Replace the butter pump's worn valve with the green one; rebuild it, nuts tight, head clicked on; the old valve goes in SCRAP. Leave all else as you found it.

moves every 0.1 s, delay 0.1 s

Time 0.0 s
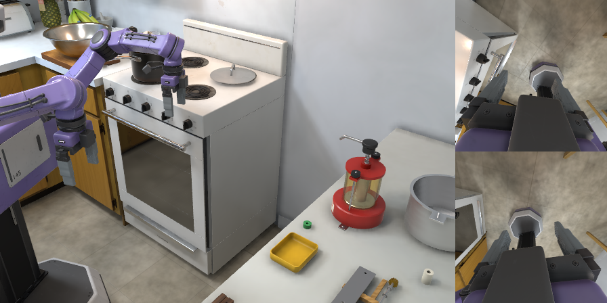C530 R406655488500600500469500405094e331614452 L455662597500600500469500405094e390620648

hold
R500498500 L500498500
R500494500e500494500 L500494500e500494500
R500487500e500487500 L500487500e500487500
R500479500e500479500 L500479500e500479500
R499473500e500475501 L499473500e500474499
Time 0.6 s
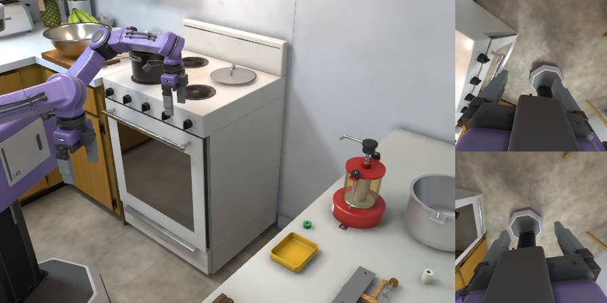C530 R406653488500600500469500405094e331610453 L455659597500600500469500405094e390617647

R500469500e500472502 L499468500e499472498
R500470500e500473501 L500470500e499472499
R500471500e500473501 L500470500e500472499
R500472500e500473500 L500473500e500473500
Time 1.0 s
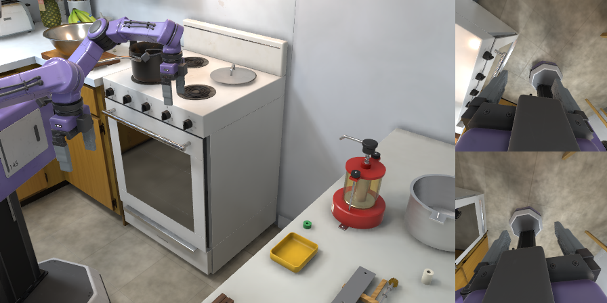C530 R406642488500600500469500405094e331601453 L455649597500600500469500405094e390607647

R500472500e500473500 L500473500e500473500
R500473500e500473500 L500473500e500473500
R499473500e500474500 L500473500e500473500
R500474500e500474500 L500473500e500473500
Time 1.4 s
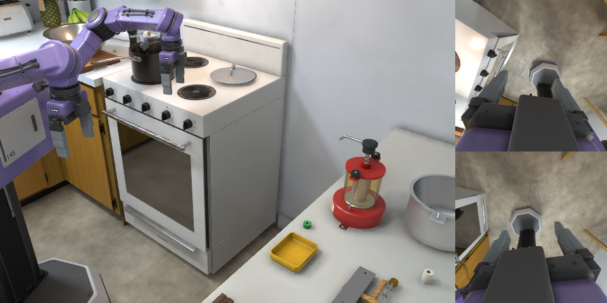C530 R406633488500600500469500405094e331591453 L455640597500600500470500405094e390598647

R500474500e500473500 L500474500e500474500
R500475500e500473500 L500474500e500474501
R500474500e500473500 L500474500e500474501
R499474500e500473500 L499474500e500473500
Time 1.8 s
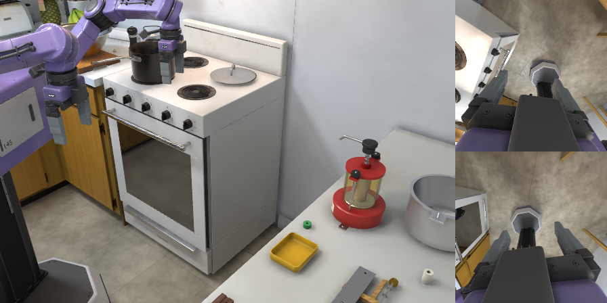C530 R406624488500600500469500405094e331582453 L455631597500600500469500405094e390589647

R500473500e500474500 L499474500e500473500
R500475500e500474499 L500475500e500474500
R500478500e500475498 L500478500e501476502
R500485500e500480497 L500485500e501481502
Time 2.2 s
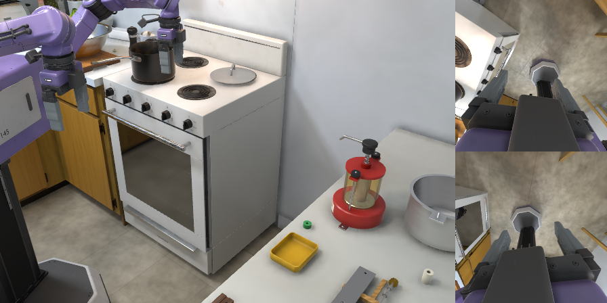C530 R406615488500600500469500405094e331573453 L455622597500600500469500405094e390580647

R500492500 L500492500
hold
hold
hold
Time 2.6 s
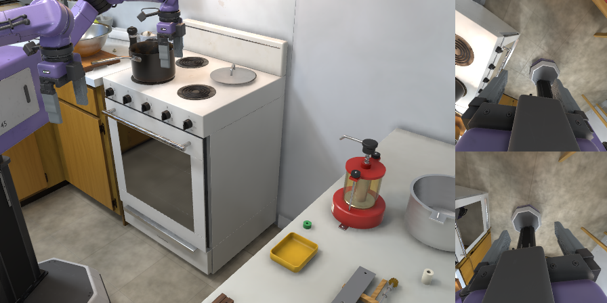C530 R406613488500600500469500405094e331571452 L455619597500600500470500405094e390577648

B503500503
B512500512
B523501525
B535501538
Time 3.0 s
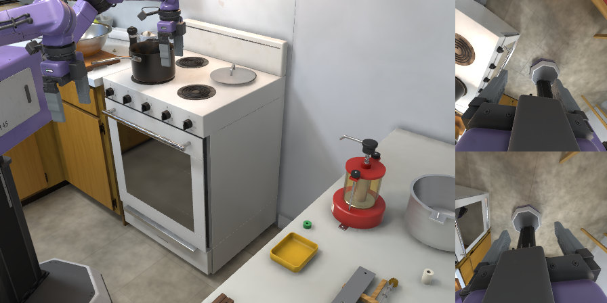C530 R411612490501600500472500404094e339571452 L457618600501600500473500404094e391577649

L506503501 B546502548
R505501502 L504502502 B555503557
B561504565
B565504569
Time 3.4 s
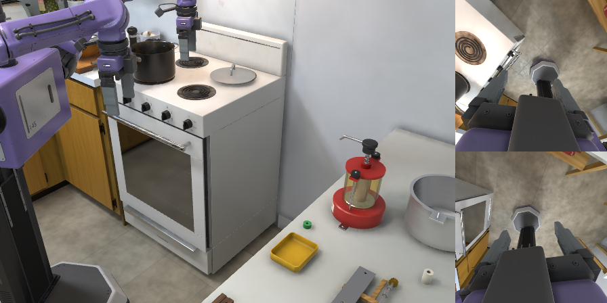C530 R444613502500600500488500401094e378571453 L471619618500600500489500401094e397577656

B568504571
B568505572
R501500501 B566504570
B562504565
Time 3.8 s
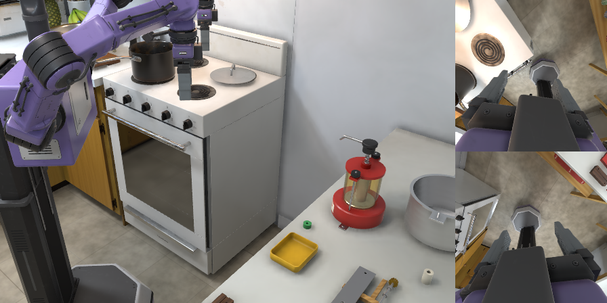C530 R481613526500600500509500400094e426571464 L483619645500600500510500400094e402577666

B556503558
B548503551
B538502539
R497499498 B527501528
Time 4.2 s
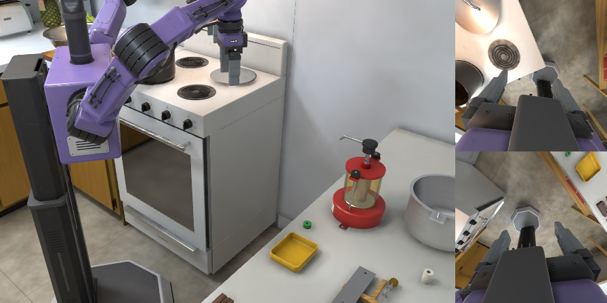C530 R505613548500600500525500403094e460571478 L489619666500600500525500403094e405577674

B515501515
R497498496 L498498496 B507501503
R496498496 B509501491
B520500478
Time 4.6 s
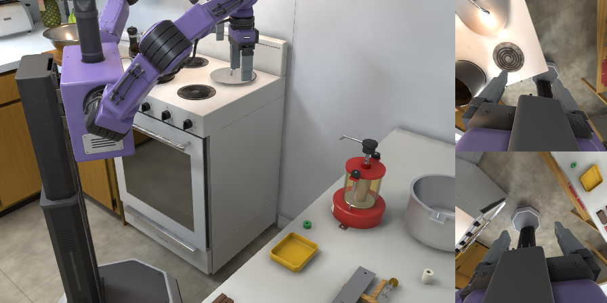C530 R509612551500600500526500403094e466571480 L491619668500600500526500404094e409577675

B532500463
R508503501 L509503501 B543499450
B552498440
R503501497 B559497430
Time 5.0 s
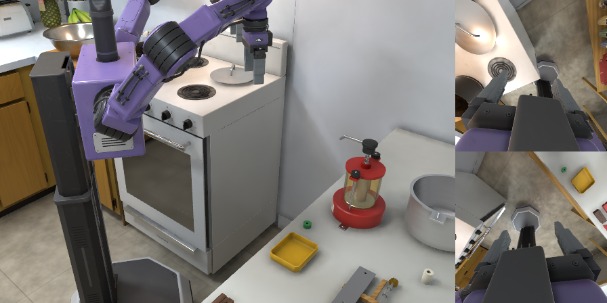C530 R524612540500600499514499401094e472571475 L520619659500600500515500401094e439577675

L501499497 B564496424
B567495421
B568494420
B568494422
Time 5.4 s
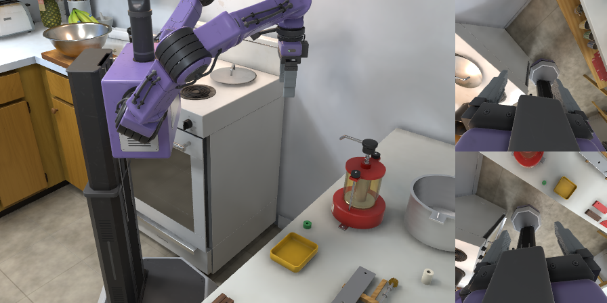C530 R543612516500600500492500400094e479571463 L566619633500600500493500400094e491577666

B565495427
B560495434
B553496441
B545497452
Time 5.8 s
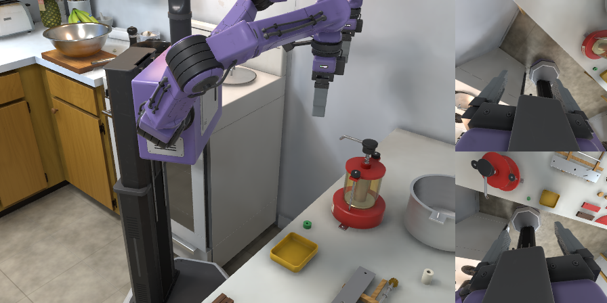C530 R557613490500600500472500404094e483571452 L604619600500600500473500404094e536577648

R498499501 B535498464
L497499503 B523498475
B511499488
R497498503 L495498504
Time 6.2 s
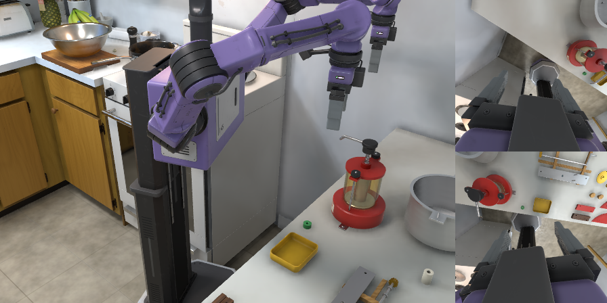C530 R562613479500600500465500406094e485571447 L617619584500600500465500406094e553577639

hold
hold
L501500500
hold
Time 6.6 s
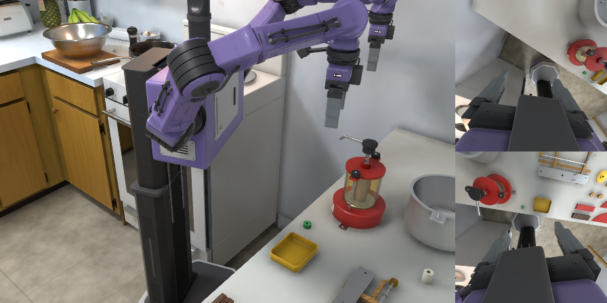C530 R561612480500600499465500406094e485571448 L615619586500600500465500406094e552577640

hold
hold
hold
R499499501
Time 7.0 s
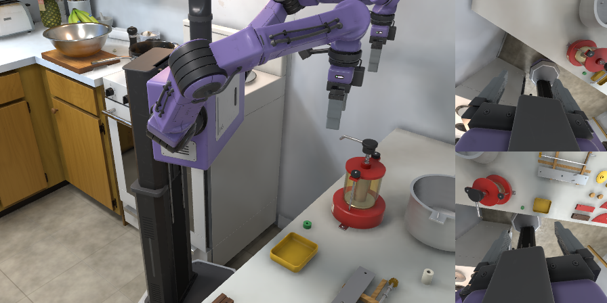C530 R561612479500600500465500406094e485571448 L616619586500600500465500406094e552577639

hold
hold
hold
R498502499500511500460 L499502495500510500460 B500500500
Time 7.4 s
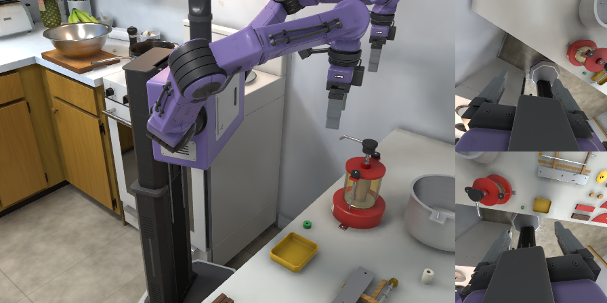C530 R561612480500600500465500406094e485571448 L616619586500600500465500406094e552577639

R497504497500524500460 L498504489500522500460
R496508495500541500464 L497508480500539500460
R495511493500554500500 L497511473500551500479e517514494
R494513492500562500500 L497513468500559500500e520517492
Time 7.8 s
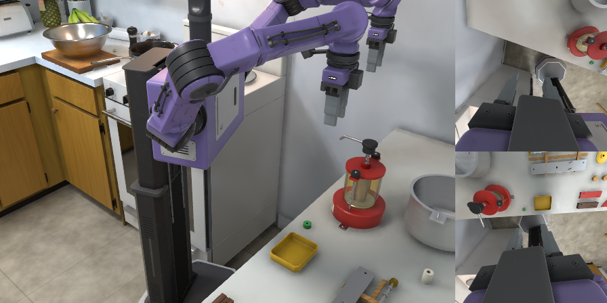C530 R560615478500600499432500427041e483571446 L615621580500600500433500425040e555579638

R494513492500565500500 L496514467500562500500e521518491
R494512492500566500500 L496514467500563500500e520517489
R493512492500566500500 L495513468500563500500e520517487
R493512492500566500500 L496513468500563500500e519517486
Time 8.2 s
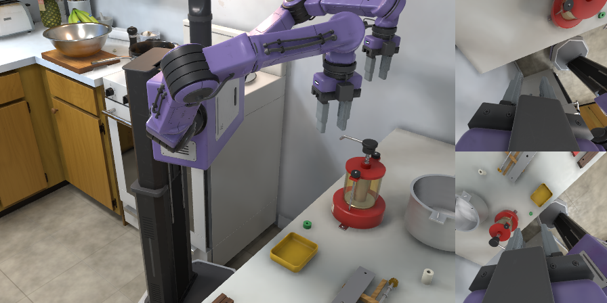C530 R558619476500600499400500495041e481572444 L613626569500600501401500489040e563585634

R493512492500566500500 L496513467499563500500e519518484
R494513492500566500500 L496513467499563500500e518518483
R494513492500566500500 L496514467500563500500e518519481
R494512492500566500500 L496513467500563500500e517520480
